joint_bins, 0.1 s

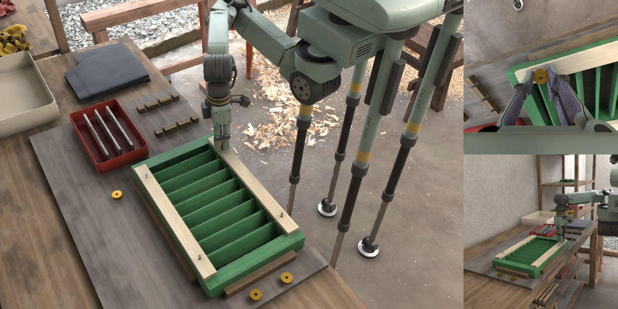R joints 85 105 -71 139 -66 91 -104, 514 -58 101, 0 0 -100, 33 94 0, 26. Torso joints 587. Base. Camera 1007 747 981, -39 -59 -71, -83 56 0

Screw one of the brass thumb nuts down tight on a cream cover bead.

130 133 127 128 129 124 172 1 128 128 128 128
